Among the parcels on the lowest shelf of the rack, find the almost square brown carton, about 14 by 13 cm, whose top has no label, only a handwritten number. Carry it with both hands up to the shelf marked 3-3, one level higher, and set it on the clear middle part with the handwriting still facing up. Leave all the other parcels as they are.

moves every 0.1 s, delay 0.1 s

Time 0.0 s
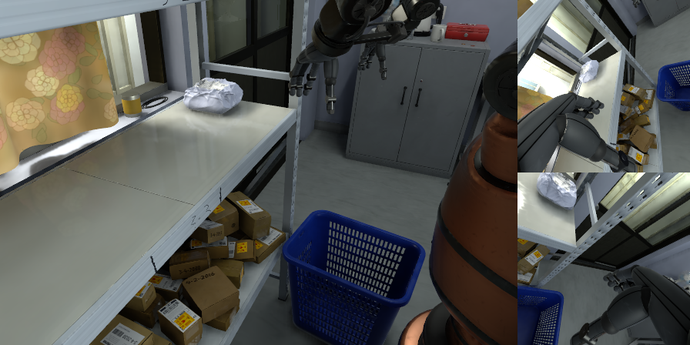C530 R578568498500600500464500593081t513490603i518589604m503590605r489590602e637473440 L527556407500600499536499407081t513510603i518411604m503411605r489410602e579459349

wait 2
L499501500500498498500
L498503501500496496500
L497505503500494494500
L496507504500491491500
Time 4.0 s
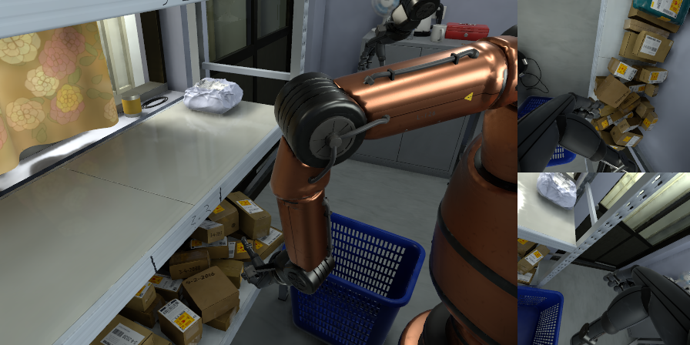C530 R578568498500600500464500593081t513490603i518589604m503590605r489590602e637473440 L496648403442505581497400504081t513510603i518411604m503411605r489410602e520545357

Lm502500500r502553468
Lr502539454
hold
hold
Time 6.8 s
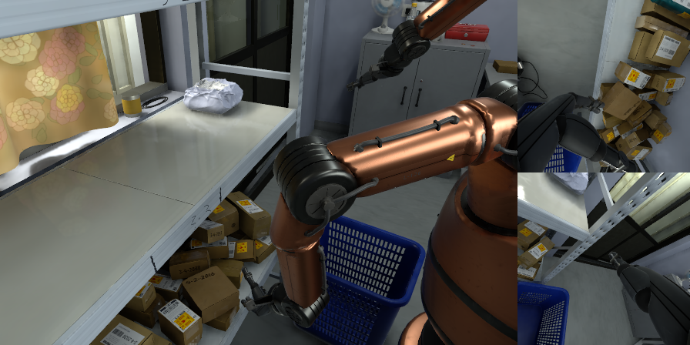C530 R578591499500600500464500593023t546587563i522618585m504628585r485622582e635494440 L495671403442505581497400504081t513511603i520411604m505411605r491467556e520567357

R500519500e500520500 L500520500e500520500
R500518500e501519500 L500518500e500519500
R500519500e500520500 L500519500e500519500
R501520500e500520500 L500519500e500520500
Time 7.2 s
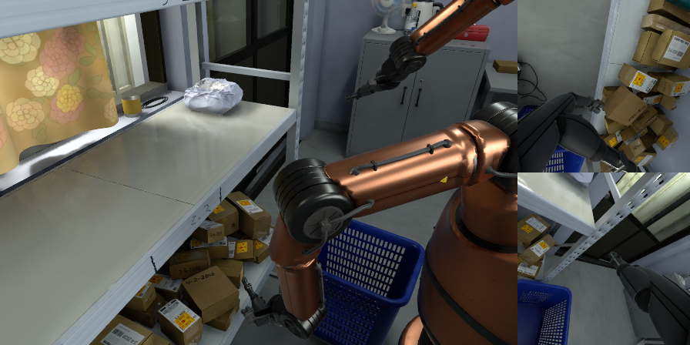C530 R578600499500600500464500593023t546587563i522618585m504628585r485622582e636503440 L495680403442505581497400504081t513511603i520411604m505411605r491467556e520576357

R501520499e500520500 L501520500e500520500
R500520500e500520500 L500520500e500521500
R500519500e500520500 L500519500e500519500
R500519500e501519500 L500518500e500519500
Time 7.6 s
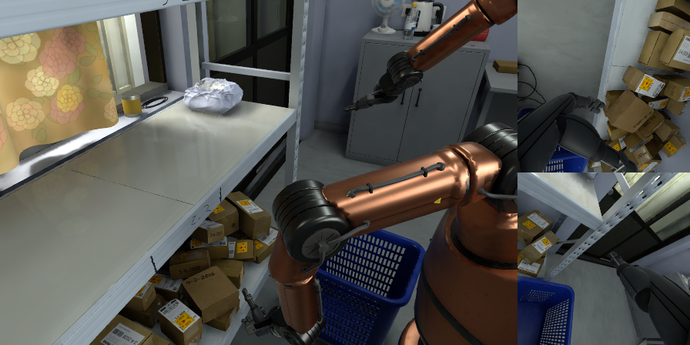C530 R578609498500600500464500593023t546587563i522618585m504628585r485622582e635512440 L495689403442505581497400504081t513511603i520411604m505411605r491467556e520585357

R500520500e500520500 L500520500e500520500
R500519500i500499500e500520500 L500520500e500520500
R500519500i500502497e500520499 L500520500e500520500
R501520499e500520500 L501519500e500520500
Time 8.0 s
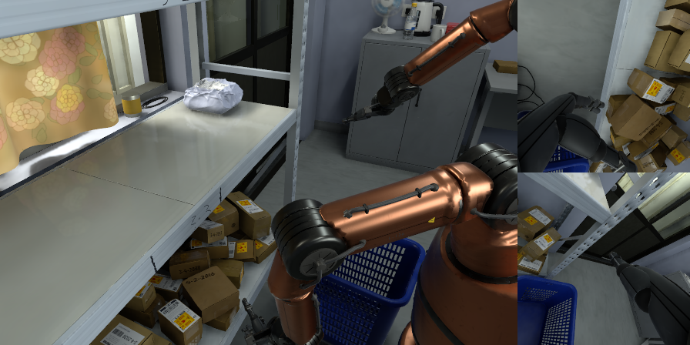C530 R578617499500600500464500593023t546587563i522617586m504628585r485622582e635521440 L495697403442505581497400504081t513511603i520411604m505411605r491467556e520593357

R501520499e500520500 L501519499e500519500
R500517500e501519500 L500518499e500518500
R500514500e503518501 L500515500e499515500
R500510500e504514501 L500510501e499510500
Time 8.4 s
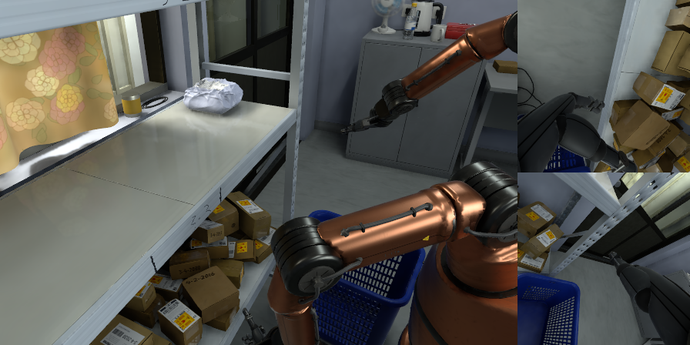C530 R578626498500600500464500593023t546587563i522618585m504628585r485622582e636529440 L496706403442505581497400504081t513511603i520411604m505411605r491467556e520602357

R500505500e502508501 L500505500
hold
hold
R501501501
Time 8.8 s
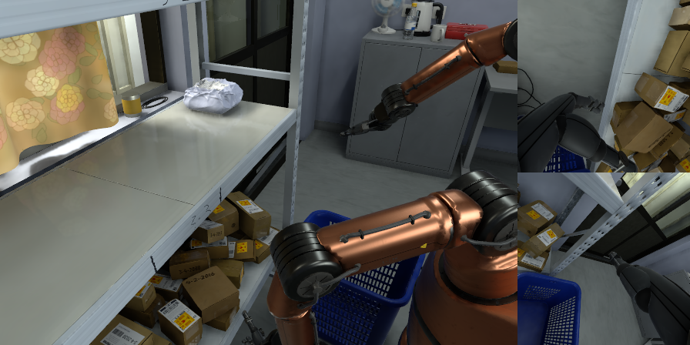C530 R578628498500600500464500593023t546587563i522618585m504628585r485622582e637533440 L495708403442505581497400504081t513511603i520411604m505411605r491467556e520605357

hold
hold
R495506493497502503500 L499501501t500496501i500505501m500502500
R488512486494504506500 L497503502t500483504i500511503m500509501r500500498
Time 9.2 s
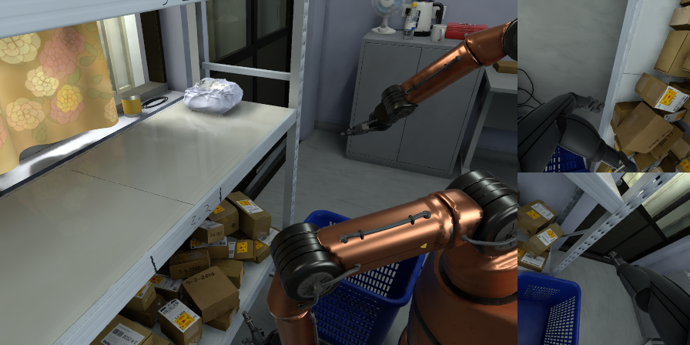C530 R578628498500600499464501593023t546587563i522618585m504628585r485622582e637533440 L495708403442505581497400504081t513511603i520411604m505411605r491467556e520605357

R481519479490506508500 L494506504t500494502i500505502m500503501r500500499
R475525472487507511500i500499500 L492507505t500501500i500498500m500501500
R473529469486508513500i501502497 L491508505r500500501
R471530466485509514500 L492509505
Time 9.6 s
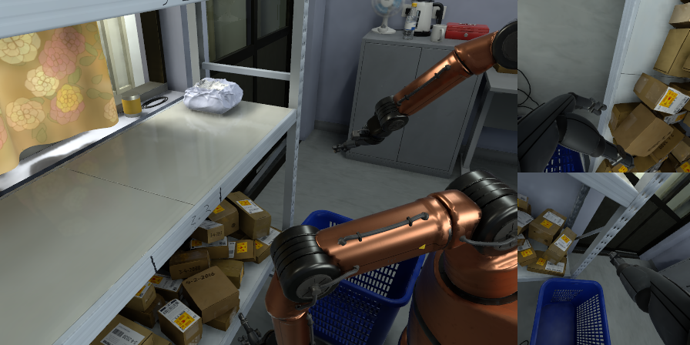C530 R568637487485597484472512595023t546587563i522617586m504628585r485622582e632537441 L493711405442505581497400504076t513504605i520416606m505415606r491467555e520607358

R471530466485509514500 L492508505
R471530467485509513500i500503496 L491508506
R471530467485509513500 L491508506
R471531467485509514500 L491509505
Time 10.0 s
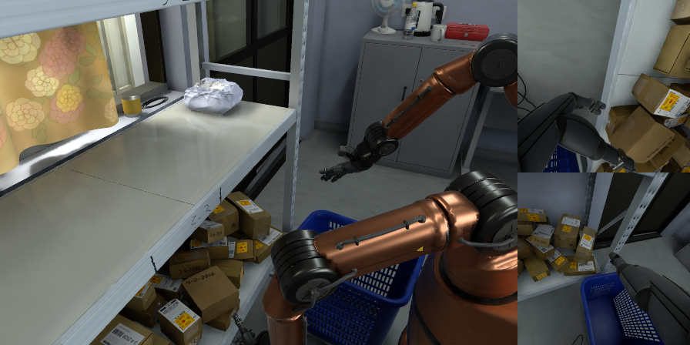C530 R554651472462586466482529594023t546587563i522618585m504628585r485622582e623545439 L489714407442505581497400504080t513507604i520414605m505414606r491466556e520611360

R471531466485509514500 L491509505
R472532466485509513500 L490508506
R472533467486509513500 L490507507
R472534467486508513500e477538487 L490507507
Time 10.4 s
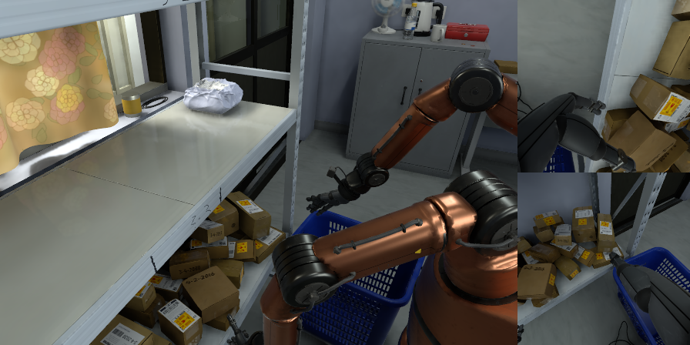C530 R541664457441567455487547587023t546587563i522618585m504628585r485622582e613557436 L484718409442505581497400504080t513507604i520414605m505414606r491466556e521615363

R472534467487508513500 L490508507500499500500
R473535467487508512500 L489507508
R473537468488507511500 L489506509
R474538470489507510500 L488506510
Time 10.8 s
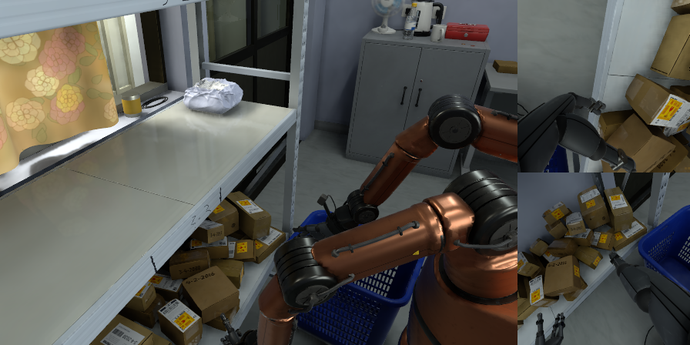C530 R528679442425545452487561578023t546587563i522618585m504628585r485622582e604575431 L480722413441505581497400504080t513507604i520414605m505414606r491466556e522619366

R475538470489507509500 L487505510
R477536472490506509500e496553485 L488504510
R481530477493505507500i500499500 L490503509
R485524482495503505500i500502497 L492503507
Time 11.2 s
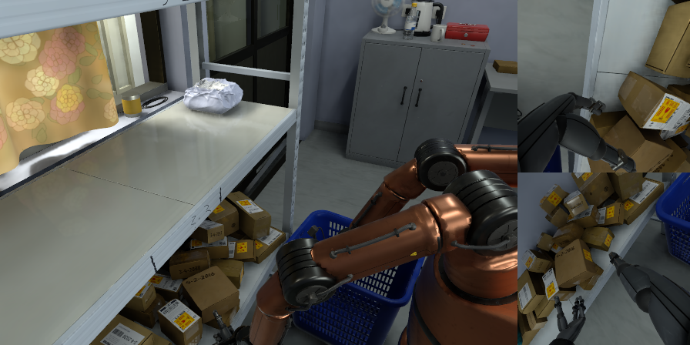C530 R517695430415527454485571569023t546587563i522618585m504628585r485622582e601598426 L474724417441505581497400504080t513507604i520414605m505414606r491466556e523623370

R488518486496502504500 L493502505
R491515490496502503500 L495501505
R495508494498502502500
L499500501
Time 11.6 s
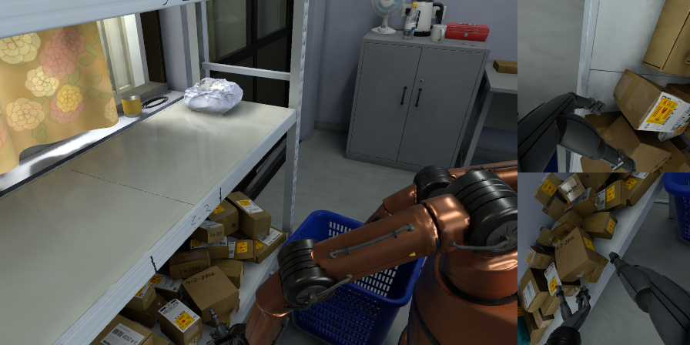C530 R512702424413519455483574565023t546587563i522618585m504628585r485622582e602613422 L472725420441505581497400504080t513507604i520414605m505414606r491466556e523626372

L500500500
hold
L499500500
L496500503500503500500
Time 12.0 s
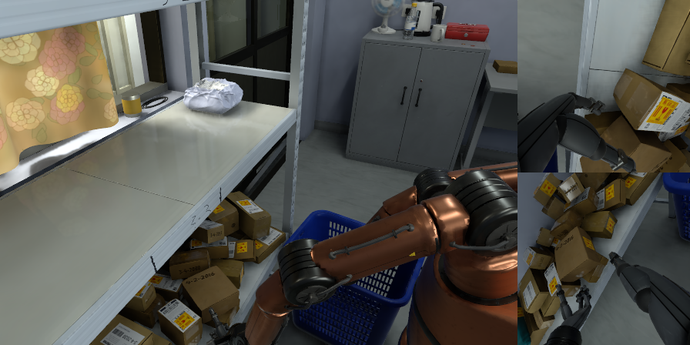C530 R512702424412519456483574565023t546587563i522618585m504628585r485622582e602615422 L472725420441505581497400504080t513507604i520414605m505414606r491466556e524626372

L493500507500506500500
L491500509500506500500
L492500509500505500500
L494500508
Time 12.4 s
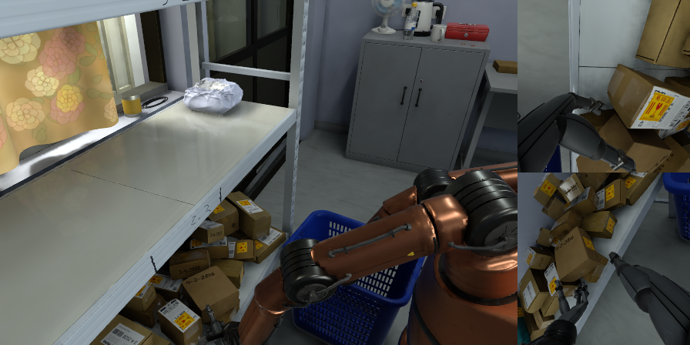C530 R512702424412519456483574565023t546587563i522618585m504628585r485622582e602615422 L469725423447505585497400504080t513507604i520414605m505414606r491466556e524628375

L495499506
Ri500499500 L496499506500501500500
Ri501502497 L496500506
L496500506
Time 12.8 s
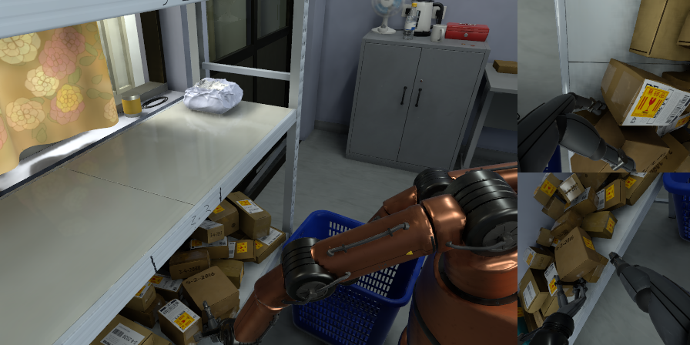C530 R512702424412519456483574565023t546587563i522617586m504628585r485622582e602615422 L466725426449505586497400504080t513507604i520414605m505414606r491466556e525630378

L496499506
Ri500503496 L497499504
hold
hold
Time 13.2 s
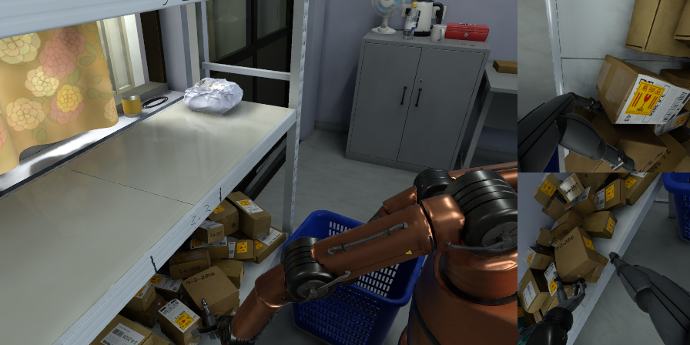C530 R512702424412519456483574565023t546587563i522618585m504628585r485622582e602615422 L465725428449505586497400504080t513507604i520414605m505414605r491466556e526631380

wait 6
Lm500500499
hold
hold
Ri500499500
Ri500502497 Lm500500501
Lt500499500m500504501
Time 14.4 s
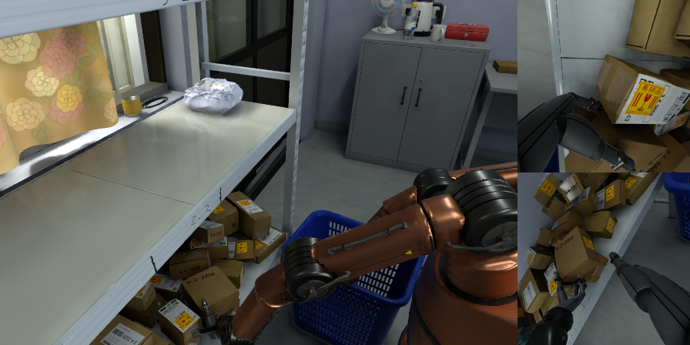C530 R512702424412519456483574565023t546587563i522617586m504628585r485622582e602615422 L465725428449505586497400504080t513507604i520414605m505414605r491466556e526631380

Lt500495500i500503500m500506501
Lm500505500
Lt500496500i500503500m500505500
Lt500496500i500503500m500505500
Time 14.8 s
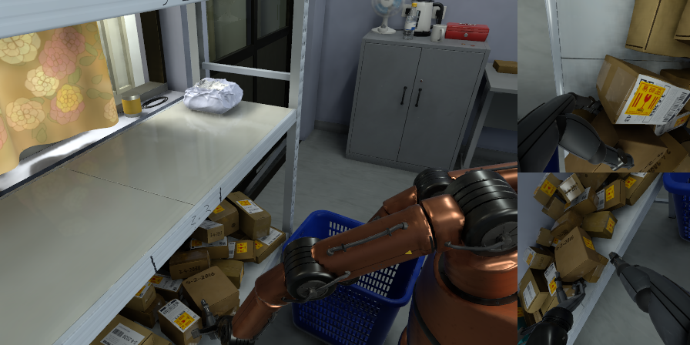C530 R512702424412519456483574565023t546587563i522618585m504628585r485622582e602615422 L465725428449505586497400504071t513502605i520417606m506419605r491466556e526631380

L499500499t500495500i500504500m500505500
Lm500505500
L500499500t500496500i500503500m500505500
Lt500501500i500503500m500505500
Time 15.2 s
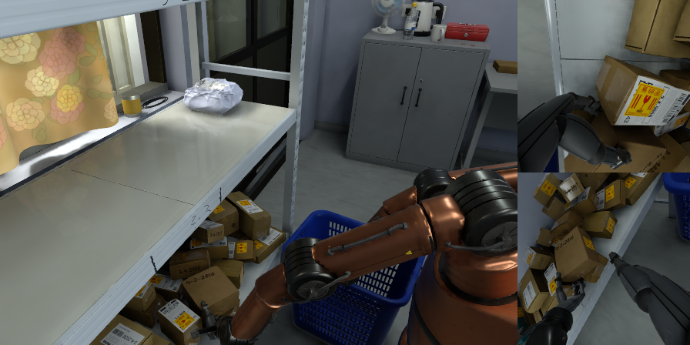C530 R512702424412519456483574565023t546587563i522618585m504628585r485622582e602615422 L465725428449505586497400504062t513498605i520422606m506425605r491466556e526632380

Lt500501500i500503500m499500500
Li500503500
Li500503500
Li500503500
Li500503500
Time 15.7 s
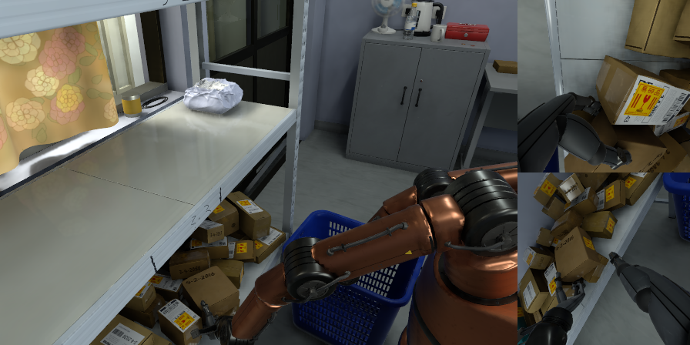C530 R512702424412519456483574565023t546587563i522618585m504628585r485622582e602615422 L465725428449505586497400504060t513498605i519426606m505425605r491466556e526631380

Ri500499500 Lt500493500i500502500m500503499r500500499
Ri501502497 Lt500483500i500506500m500508499r500500498
Lt501473498i500511500m500513498r500500497
Li499512499
Ri500503496 Lt501474497i499514499m500514498r500500498
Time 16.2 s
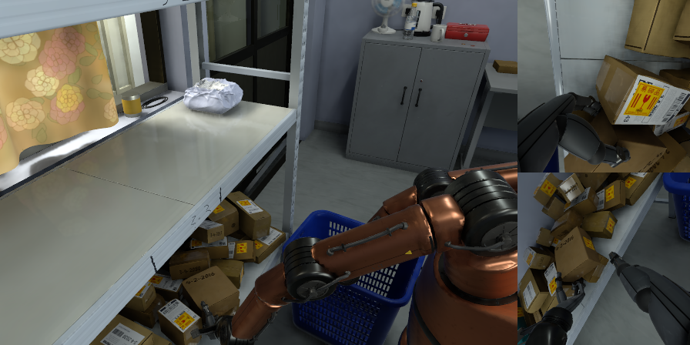C530 R512702424412519456483574565023t546587563i522617585m504628585r485622582e602615422 L465725428449505586497400504056t513495605i520427606m505427605r491466554e526631380

Lr500500498
Lr500500498
Lr500500498
hold
Lr500499498
hold
hold
Lr500499498
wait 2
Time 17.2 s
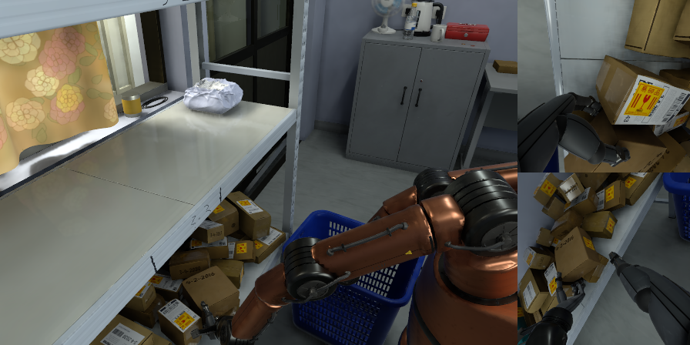C530 R512702424412519456483574565023t546587563i522618585m504628585r485622582e602615422 L465725428449505586497400504055t513495605i520427605m505427605r491465548e526631380

Ri500499500
Ri500502497
hold
hold
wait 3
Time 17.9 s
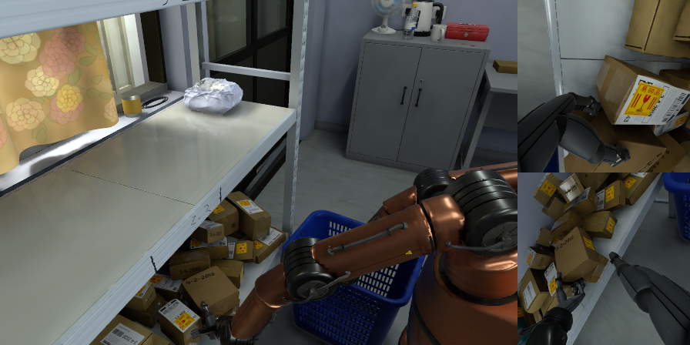C530 R512702424412519456483574565023t546587563i522618585m504628585r485622582e602615422 L465725428449505586497400504055t513495605i520427605m505427605r491465547e526631380

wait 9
Ri500499500
Ri501502497
hold
hold
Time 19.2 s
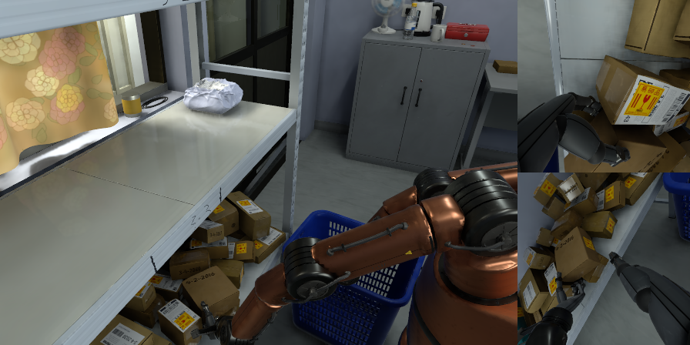C530 R512702424412519456483574565023t546587563i522617585m504628585r485622582e602615422 L465725428449505586497400504055t513495605i520427605m505427605r491465547e526631380

Ri500503496
hold
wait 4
Lt502474496r500499500
hold
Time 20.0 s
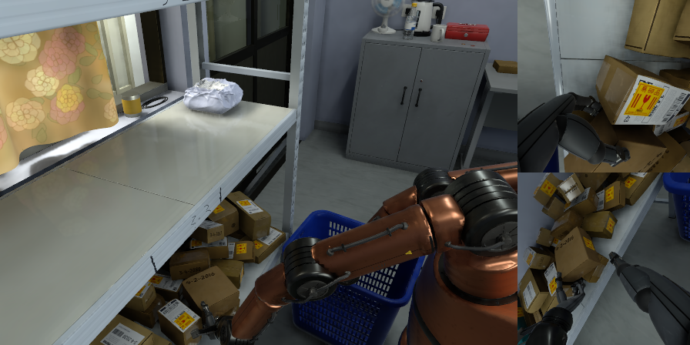C530 R512702424412519456483574565023t546587563i522618585m504628585r485622582e602615422 L465725428449505586497400504055t513495605i520427605m505427605r491465547e526631380

hold
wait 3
Ri500499500
Ri500502497
hold
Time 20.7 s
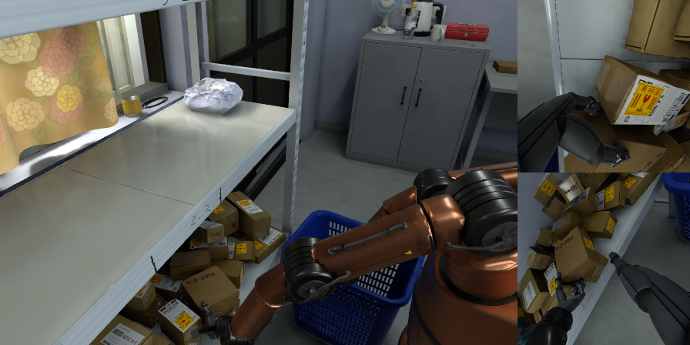C530 R512702424412519456483574565023t546587563i522618585m504628585r485622582e602615422 L465725428449505586497400504055t513495605i520427605m505427605r491464547e526631380

hold
hold
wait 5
L503496498
L507492497
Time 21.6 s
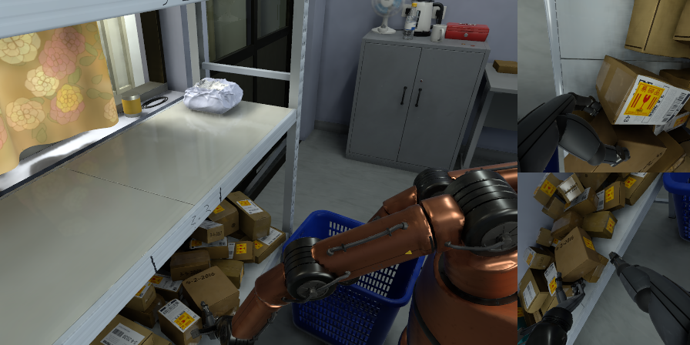C530 R512702424412519456483574565023t546587563i522618585m504628585r485622582e602615422 L465725428449505586497400504055t513495605i520427605m505427605r491464547e526631380

L510491496
L512493495
L512495494
Ri500499500 L510495496
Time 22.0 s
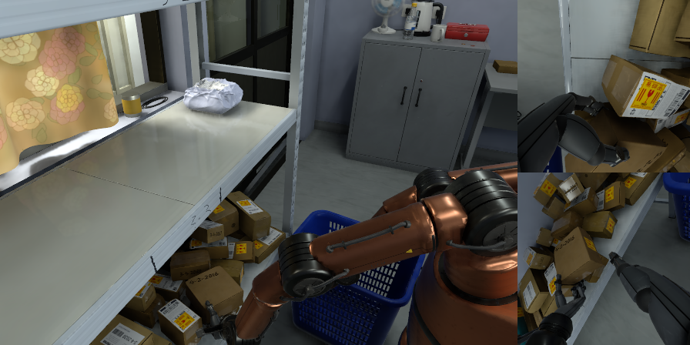C530 R512702424412519456483574565023t546587563i522618585m504628585r485622582e602615422 L469723426449506586497400505055t512495605i520427605m505427605r491464547e523625376

Ri500502497 L507497498
L502498499
Ri501504495
Lt504475497
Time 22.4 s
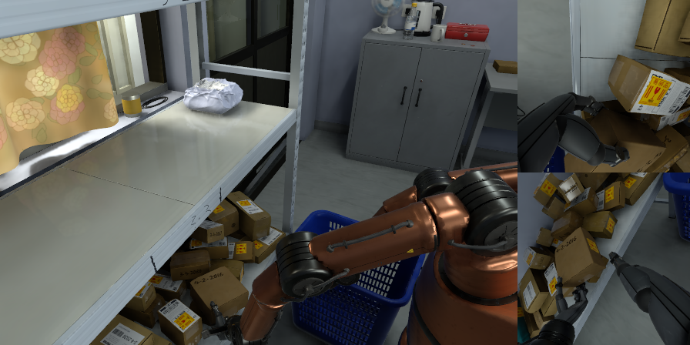C530 R512702424412519456483574565023t546587563i522617585m504628585r485622582e602615422 L472722425449506586497400505055t512495605i520427605m505427605r491464547e522623374

L501499500
R499499500 L506497498
R497498501499500501500 L511495495
R496497502i500499500 L517493492
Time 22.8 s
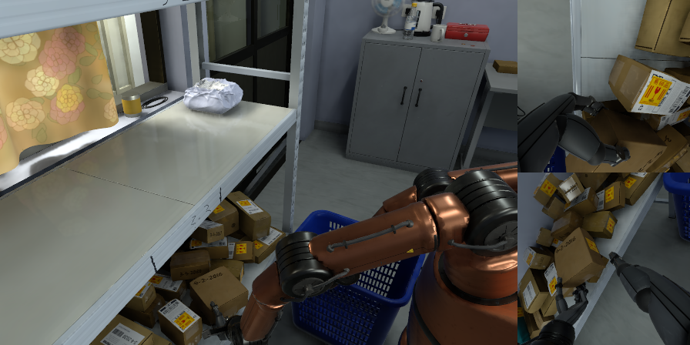C530 R511702424412519456483574565023t546587563i522618584m504628585r485622582e602615422 L472721424449506586497400505055t513495605i520427605m505427605r491464547e522622374

R496496502499500500500i500502497 L522492490
R496495501498501500500 L526491488
R497493499 L527489488
R501489493500500501500 L526486487
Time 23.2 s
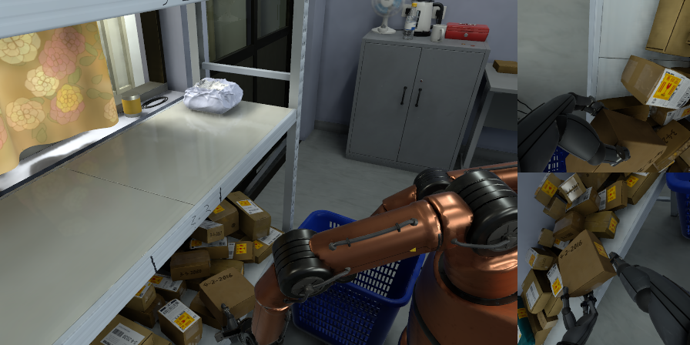C530 R510701425412517456483576563023t546587563i522617585m504628585r485622582e603615423 L482718420449506586497400505055t513495605i520427605m505427605r491464547e521617368

R507486486500499502500 L525484487
R512483482501498502500 L522482485501499500500
R514481480502498502500i500502497m500501500e493471487 L519480484501499500500
R514480479501497503500r500500499e495472486 L518479482501499500500
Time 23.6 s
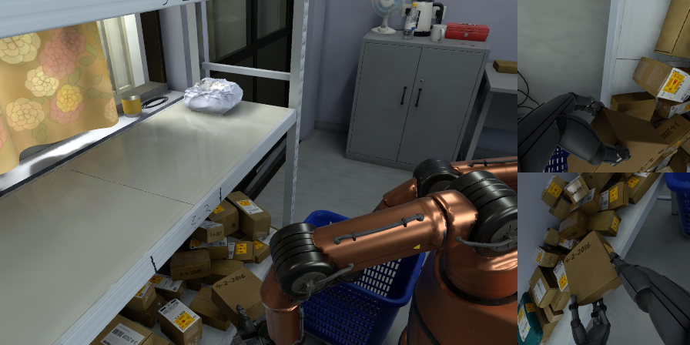C530 R512695420412516455481575564024t546587563i523619583m504629584r485622581e600606421 L492712414448506585497400505055t514495605i520427605m505427605r491464547e519609363

R514480478501496503500i500501497m500499502 L517479481501498500500
R514480478501496503500m499499501r500499501 L516479482501498500500
R513479479501496503500i500501497 L515478482501498500500
R512478480501496503500i499501497 L513476483501498500500
